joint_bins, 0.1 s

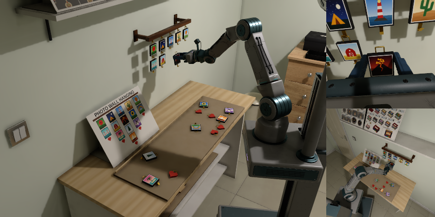R joints 53 32 0 103 -43 -42 30, 562 -498 386, 89 -42 -19, -43 -90 0, 57. Torso joints 598. Base. Camera 388 1290 1061, 13 -85 -50, -99 -14 -1

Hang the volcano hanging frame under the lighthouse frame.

128 129 129 122 124 131 133 113 128 128 128 128
